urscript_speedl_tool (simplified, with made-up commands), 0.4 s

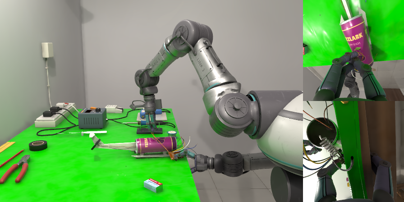R 84 380 841, -95 10 28, 8 99 -8, 34, tips 0 -22 96, 8 23 96, -8 23 97. L 4 278 874, 11 99 -12, 30 9 95, 0, tips 0 -10 92, 8 2 96, -8 11 92. Camera 370, 0 20 98, 100 1 0

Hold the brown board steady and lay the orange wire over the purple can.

right: speedl(in_tool([0.000, 0.000, 0.000, 0.00, 0.00, 0.00]), a=5)
right: rq_move(196)
right: set_thumb([0.000, 0.000, 0.000])
right: set_index([0.000, 0.003, 0.002])
right: set_middle([0.000, 0.000, 0.000])
left: speedl(in_tool([0.032, 0.071, 0.061, -0.09, 0.23, -0.42]), a=5)
left: rq_move(255)
left: set_thumb([0.000, 0.000, 0.000])
left: set_index([0.000, 0.000, 0.000])
left: set_middle([0.000, 0.000, 0.000])
